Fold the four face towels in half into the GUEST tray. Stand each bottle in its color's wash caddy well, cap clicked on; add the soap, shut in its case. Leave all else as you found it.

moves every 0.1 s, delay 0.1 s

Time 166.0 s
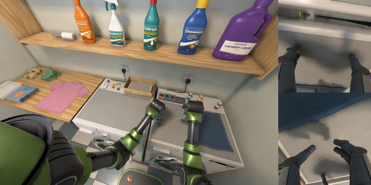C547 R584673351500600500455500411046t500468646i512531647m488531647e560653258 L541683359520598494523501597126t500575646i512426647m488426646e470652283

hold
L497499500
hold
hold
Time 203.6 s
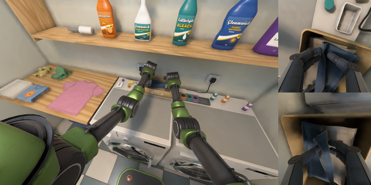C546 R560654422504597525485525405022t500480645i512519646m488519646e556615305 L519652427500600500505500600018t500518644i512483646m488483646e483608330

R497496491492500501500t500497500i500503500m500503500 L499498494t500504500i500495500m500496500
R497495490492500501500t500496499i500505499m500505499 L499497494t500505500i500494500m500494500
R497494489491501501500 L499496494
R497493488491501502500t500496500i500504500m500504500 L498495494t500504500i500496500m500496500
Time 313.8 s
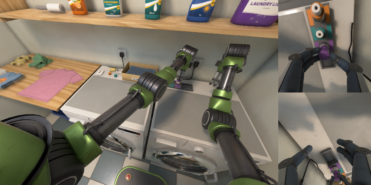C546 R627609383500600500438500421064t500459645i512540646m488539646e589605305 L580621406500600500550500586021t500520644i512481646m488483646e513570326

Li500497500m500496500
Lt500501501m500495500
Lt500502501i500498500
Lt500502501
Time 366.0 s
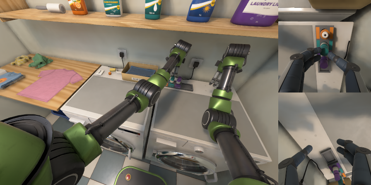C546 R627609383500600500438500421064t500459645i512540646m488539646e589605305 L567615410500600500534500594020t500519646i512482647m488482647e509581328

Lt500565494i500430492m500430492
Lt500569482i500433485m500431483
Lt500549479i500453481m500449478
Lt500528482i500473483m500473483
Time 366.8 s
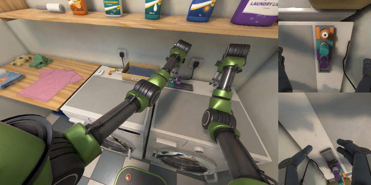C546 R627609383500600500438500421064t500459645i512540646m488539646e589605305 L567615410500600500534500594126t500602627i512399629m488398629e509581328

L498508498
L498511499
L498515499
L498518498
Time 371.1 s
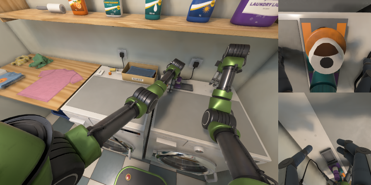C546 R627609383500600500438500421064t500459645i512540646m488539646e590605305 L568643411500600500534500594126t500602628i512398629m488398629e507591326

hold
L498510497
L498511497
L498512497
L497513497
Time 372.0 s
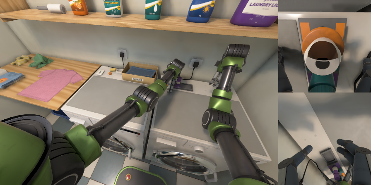C546 R627609383500600500438500421064t500459645i512540646m488539646e590605306 L568643411500600501534499594126t500602628i512398629m488398629e508589327

hold
hold
hold
L496517496
L496518496
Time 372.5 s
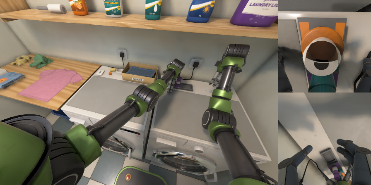C546 R627609383500600500438500421064t500459645i512540646m488539646e590604306 L568643412500600501534499594126t500602628i512398629m488398629e508589328

L496519495
L496520495497500502500
L496521495
hold
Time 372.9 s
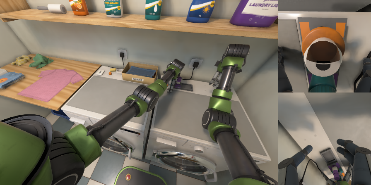C546 R627609384500600500438500421064t500459645i512540646m488539646e590604306 L569643412500600501534499594126t500602628i512398629m488398629e508589328

L496522495
hold
hold
hold
L496521495
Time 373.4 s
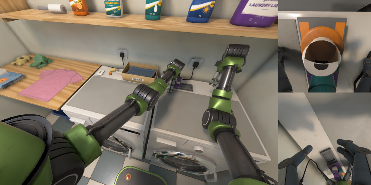C546 R628609384500600500438500421064t500459645i512540646m488539646e590604307 L569643412500600501534499594126t500602628i512398629m488398629e508587328

L496519495
L496517495
L495515495
L495513495498500501500
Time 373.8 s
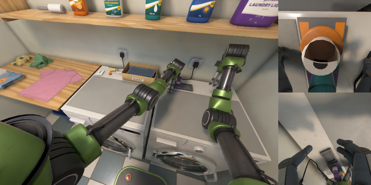C546 R628609384500600500438500421064t500459645i512540646m488539646e590604306 L569643412500600500534500594126t500602628i512398629m488398629e508587328

L496510495
L496507495499500501500
L497505496
L497502496
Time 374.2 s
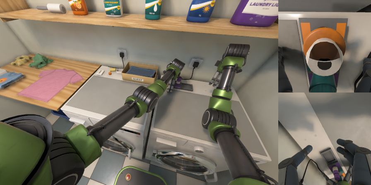C546 R627609383500600500438500421064t500459645i512540646m488539646e590604306 L568643411500600500534500594126t500602628i512398629m488398629e508590327

L497500497499500500500
L497497497
L497496497
L498495497501500500500
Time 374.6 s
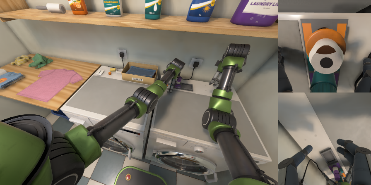C546 R627609383500600500438500421064t500459645i512540646m488539646e589604305 L567642410500600499534501594126t500602628i512398629m488398629e507592326

L498495498
hold
hold
hold
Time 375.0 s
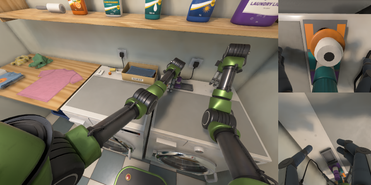C546 R627609383500600500438500421064t500459645i512540646m488539646e589604305 L567641410500600500534500594126t500602628i512398629m488398629e507593325

hold
L498498498t500499500i500501501m500502501
L498497498t500497503i500504503m500505503
L498495498t500496504m500504503
L499493498t500496503i500503502m500503502
L499491499t500497502i500505503m500505503
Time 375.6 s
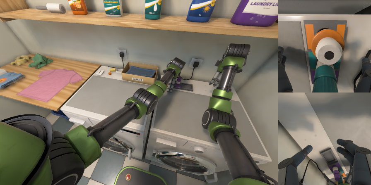C546 R627609383500600500438500421064t500459645i512540646m488539646e589604305 L567641410500600500534500594126t500599630i512401631m488401631e507593325

L499490499t500495502
L498489499t500498501i500505502m500505502
L498489498t500494504i500508505m500508505
L498490498t500498501i500502501m500502501
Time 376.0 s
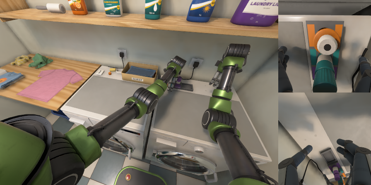C546 R627609383500600500438500421064t500459645i512540646m488539646e589605305 L567638410500600500534500594126t500594633i512406634m488406634e507592326

L498491498t500489506i500508504m500508504
L498491499t500494504i500505504m500505504
L498491499t500492506i500509506m500508506
L498491499t500492506i500509507m500509507
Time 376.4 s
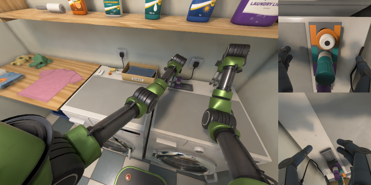C546 R627609383500600500438500421064t500459645i512540646m488539646e589605305 L567635409500600500534500594126t500586638i512413638m488413638e507591326

L498491498t500491506i500511507m500511507
L498491498t500493504i500507504m500507504
L498492498t500491504i500508503m500509503
L499492499t500497502i500504502m500504502
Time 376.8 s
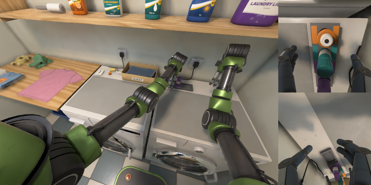C546 R627609383500600500438500421064t500459645i512540646m488539646e589605305 L567631409500600500534500594126t500577644i512423645m488424645e507590326

L499493499t500493501i500508501m500509501
L498492499m500506501
L498493499t500490500i500509500m500509500
L498493499t500490500i500508500m500507500
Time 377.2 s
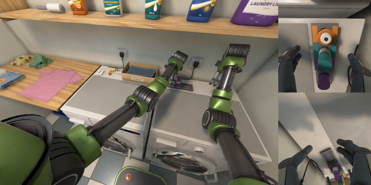C546 R627609383500600500438500421064t500459645i512540646m488539646e589605305 L567629410500600500534500594122t500570646i512431647m488432647e508589326

L498493498t500491502i500507502m500507501
L498493498t500500499i500502500m500501500
L498493499t500494499i500508499m500507499
L499493499t500492499i500509499m500509499
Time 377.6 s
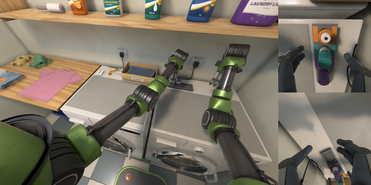C546 R627609383500600500438500421064t500459645i512540646m488539646e589605305 L567627410500600500534500594106t500562647i512439648m488439648e508588326

L499493499t500490499i500510499m500510499
L499493499t500489500i500510500m500510500
L498493499m500506500
L498494499t500498500i500503500m500503500
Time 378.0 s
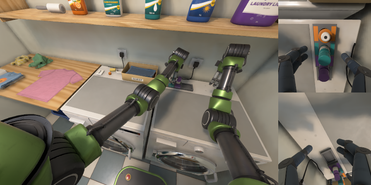C546 R627609383500600500438500421064t500459645i512540646m488539646e589605305 L568625410500600500534500594086t500552645i512449646m488449646e508587327

L498494499t500492500i500508500m500508500
L498495499t500496500i500505500m500510500
L498495498t500488500i500509500m500512500
L498495498t500496500i500503500m500503500
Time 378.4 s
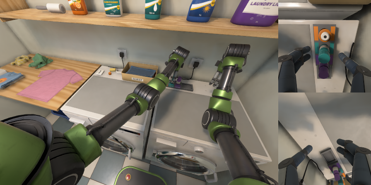C546 R627609383500600500438500421064t500459645i512540646m488539646e589605305 L567623410500600500534500594069t500544646i512457647m488459647e508586327

L498495498t500487498i500510499m500508499
L499496499t500497500i500503500m500503500
L499496499t500492500i500510500m500509500
Li500510501m500504501
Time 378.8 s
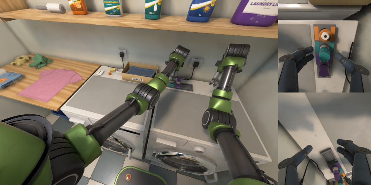C546 R627609383500600500438500421064t500459645i512540646m488539646e589605305 L567622410500600500534500594053t500534645i512464646m488465646e508585327

L498496499t500495500i500505500m500505500
Lt500495500i500505500m500505500
Lt500495500i500504500m500505500
Lm500505500
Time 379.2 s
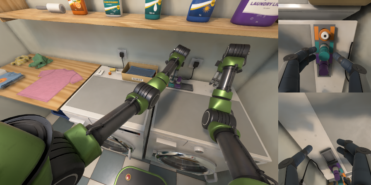C546 R627609383500600500438500421064t500459645i512540646m488539646e589605305 L568621410500600500534500594042t500530645i512471647m488470647e508585327

Lt500491498i500507499m500507499
Lt500499500i500502500m500502500
hold
hold
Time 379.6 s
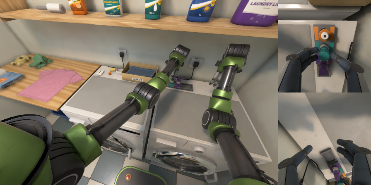C546 R627609383500600500438500421064t500459645i512540646m488539646e589605305 L568621410500600500534500594029t500523645i512477646m488477646e508585327

Lt500497500i500504500m500504500
Li500505500m500505500
Lt500495500i500505500
Lt500496500i500505500m500505500
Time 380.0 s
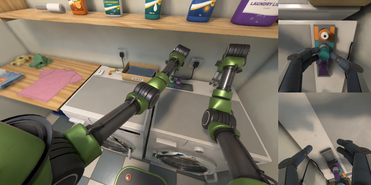C546 R627609383500600500438500421064t500459645i512540646m488539646e589605305 L568621410500600500534500594025t500522645i512480647m488479647e508585327

Lt500496500i500505500m500505500
Lt500496500i500505500m500505500
Lt500498499i500502499m500502499
Lt500492497i500506498m500506498
Lt500486494i500510496m500510496
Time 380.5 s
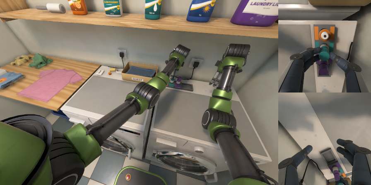C546 R627609383500600500438500421064t500459645i512540646m488539646e589605305 L568621410500600500534500594020t500520646i512483647m488483647e508585327

Lt500484493i500512495m500511495
Lt500485494i500513495m500512495
hold
Lm500512496
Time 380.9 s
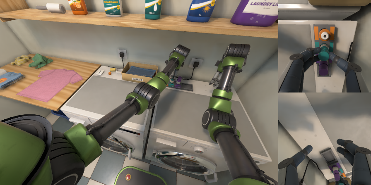C546 R627609383500600500438500421064t500459645i512540646m488539646e589605305 L567621410500600500534500594017t500518644i512483646m488483646e508585327

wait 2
L498498499
L498497498
L498496498
L499496498
L499496499
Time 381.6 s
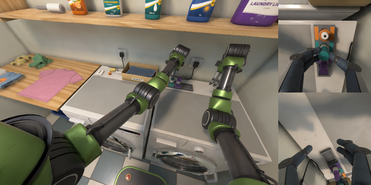C546 R627609383500600500438500421064t500459645i512540646m488539646e589605305 L567621410500600500534500594017t500518644i512483646m488483646e508585327

L499496499
L498497499
hold
hold
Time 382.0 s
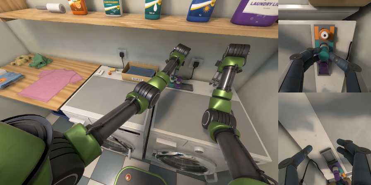C546 R627609383500600500438500421064t500459645i512540646m488539646e589605305 L568620410500600500534500594017t500518644i512483646m488483646e508584327

hold
L498500498
L498501498
L498502498
L498502499
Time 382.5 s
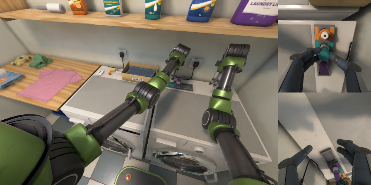C546 R627609383500600500438500421064t500459645i512540646m488539646e589605305 L568620410500600500534500594017t500518644i512483646m488483646e508584327

L498502499t500490497i500510497m500509497
Lt500497499i500504499m500503499
Lt500501500i500499500m500499500
Lt500502500i500498500m500498500
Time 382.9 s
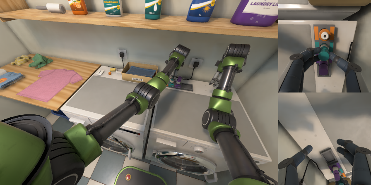C546 R627609383500600500438500421064t500459645i512540646m488539646e589605305 L567621410500600500534500594018t500518645i512483647m488483646e508585327

Lt500503500i500496500m500497500
Lt500504500i500496500m500496500
Lt500506500i500493500m500494500
hold
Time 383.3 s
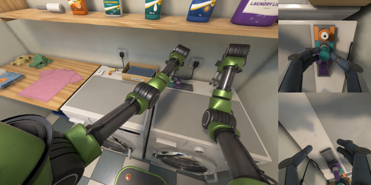C546 R627609383500600500438500421064t500459645i512540646m488539646e589605305 L567621410500600500534500594026t500522645i512479647m488479646e508585327

Lt500503501i500496500m500496500
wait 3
Rt500496501i500504501m500504501
Rt500480501i500520501m500520501
Rt500459494i500537495m500540495
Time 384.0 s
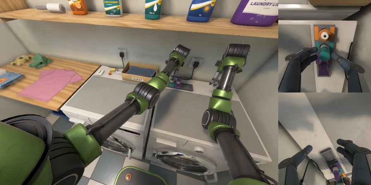C546 R627609383500600500438500421065t500458645i512540647m488540646e589605305 L567621410500600500534500594035t500526646i512474647m488475646e508585327

Rt500450485i500552485m500554484
Rt500458482i500546481m500543483
Rt500473485m500528485
Rt500487491
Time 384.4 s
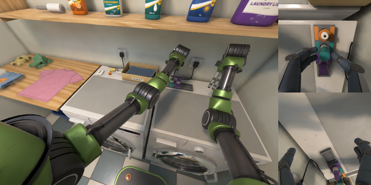C546 R627609383500600500438500421126t500410635i512589637m488590637e589605305 L567621410500600500534500594035t500526646i512474647m488475646e508585327

hold
hold
Rm500501499 L499497498
L499495498
